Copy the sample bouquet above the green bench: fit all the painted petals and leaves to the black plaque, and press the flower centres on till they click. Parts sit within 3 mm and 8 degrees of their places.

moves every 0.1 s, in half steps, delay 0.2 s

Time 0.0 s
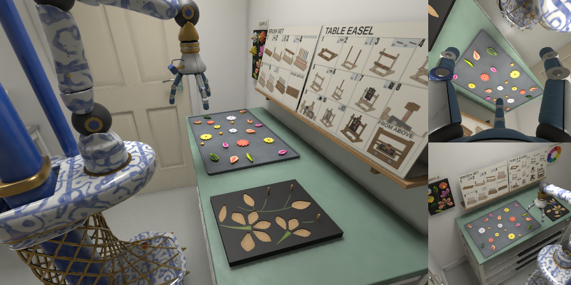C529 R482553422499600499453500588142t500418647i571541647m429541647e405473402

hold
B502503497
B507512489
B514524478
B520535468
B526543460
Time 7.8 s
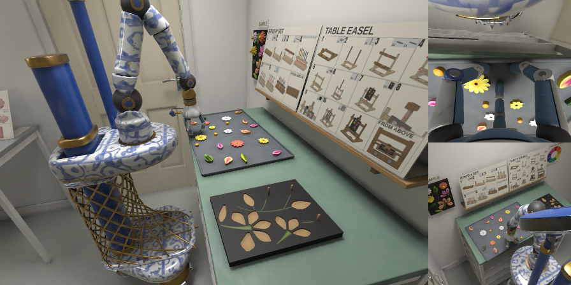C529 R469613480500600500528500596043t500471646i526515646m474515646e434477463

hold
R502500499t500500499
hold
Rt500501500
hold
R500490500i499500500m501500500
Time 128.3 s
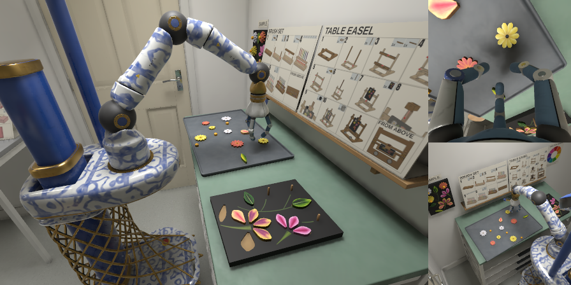C529 R539601449499600499549499413043t500471647i525515647m475515647e468498441

R485500584500490500500
R488504570500492500500
R489506559502492499500
R492510543502494499500
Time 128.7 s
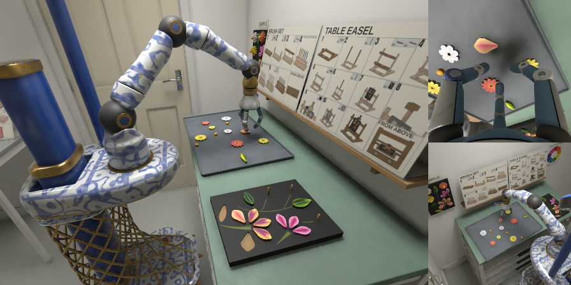C529 R535602467499600499556499417043t500471647i525515647m475515647e466500447

R495510529
R497510516500498500500
R498510507
R501506502
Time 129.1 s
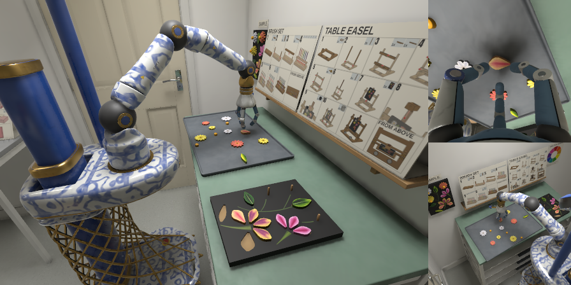C529 R533603477499600499559500419043t500471647i525515647m475515647e466503451

R500504500
hold
hold
hold
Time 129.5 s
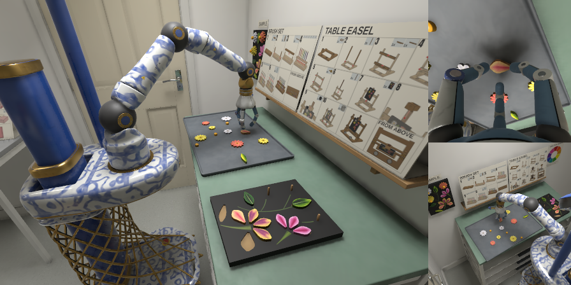C529 R533605478499600499559499420043t500471647i525515647m475515647e466504451

R499508496500502500500
R499516496501506502500
R501526497
R501532497
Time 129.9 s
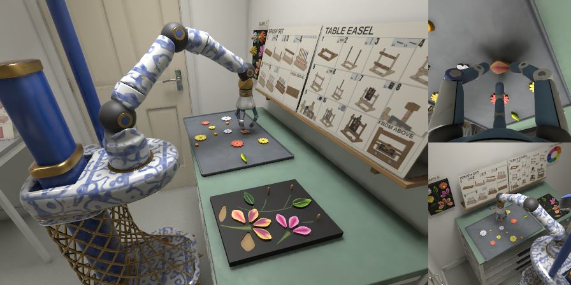C529 R533607478499600499558500419043t500471647i525515647m475515647e467504451

R499528498
R500520500
R500512500
hold
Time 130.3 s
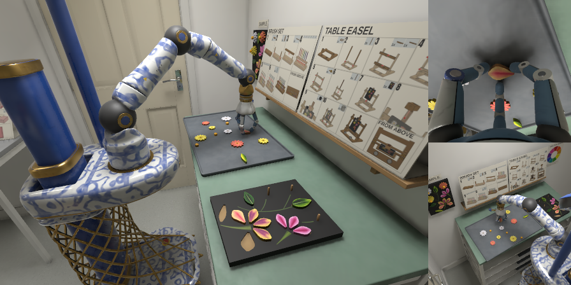C529 R533612477498600499557500418043t500471647i525515647m475515647e468507452

hold
hold
Rt500503500i498499500m502498500
Rt500506500i496498500m504497500
Rt500506500
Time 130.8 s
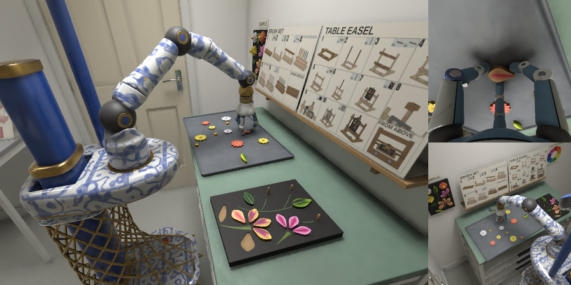C529 R533613478499600499557500418042t500471647i525515646m475515647e469508453

Rt500506500i496498500m505498500
Rt500506500i496498500m505498500
Rt500501500i496498500m501500500
Rt500503498i497498498m504497498
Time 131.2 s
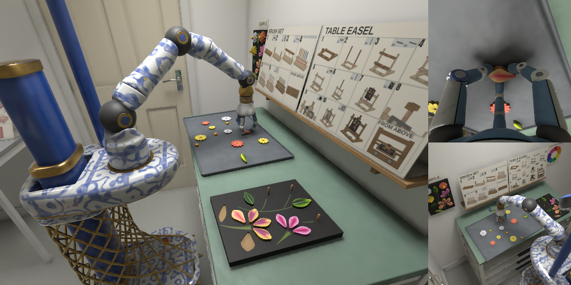C529 R533613477499600499557500418032t500478647i522513647m479512647e469508453

hold
hold
Ri498500499
hold
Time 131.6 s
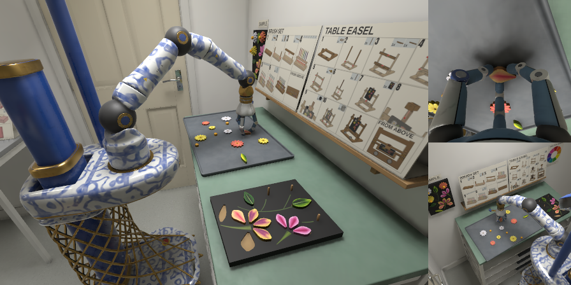C529 R533613477499600499557500418030t500479646i521511646m479512647e469508453

hold
R499484498
R499468490500498500500
R496458470499490498500
